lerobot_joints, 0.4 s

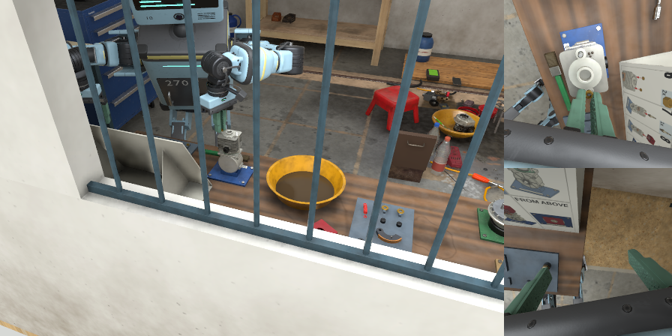R joints 140 54 -88 104 -76 103 -127, 496 -284 167, -1 -1 -100, 0 -100 1, 110. L joints 139 30 -88 83 102 -101 -80, 572 160 178, 1 0 -100, 71 -70 1, 9. Torso joints 305. Base. Camera 1686 266 846, -80 0 -60, 0 100 -1
{"right_j1.pos": 139.9, "right_j2.pos": 53.6, "right_j3.pos": -87.7, "right_j4.pos": 104.4, "right_j5.pos": -76.1, "right_j6.pos": 103.1, "right_j7.pos": -127.5, "right_grip.pos": 100, "left_j1.pos": 139.0, "left_j2.pos": 29.5, "left_j3.pos": -88.0, "left_j4.pos": 83.0, "left_j5.pos": 102.2, "left_j6.pos": -100.7, "left_j7.pos": -79.8, "left_grip.pos": 8, "t1.pos": 305.4, "forward.pos": 0.0, "left.pos": 0.0, "turn_left.pos": 0.0}

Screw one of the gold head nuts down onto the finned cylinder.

{"right_j1.pos": 139.9, "right_j2.pos": 53.6, "right_j3.pos": -87.7, "right_j4.pos": 104.4, "right_j5.pos": -76.1, "right_j6.pos": 103.1, "right_j7.pos": -127.5, "right_grip.pos": 100, "left_j1.pos": 136.9, "left_j2.pos": 30.1, "left_j3.pos": -84.7, "left_j4.pos": 83.7, "left_j5.pos": 100.4, "left_j6.pos": -102.7, "left_j7.pos": -114.6, "left_grip.pos": 22, "t1.pos": 305.3, "forward.pos": 0.0, "left.pos": 0.0, "turn_left.pos": 0.0}
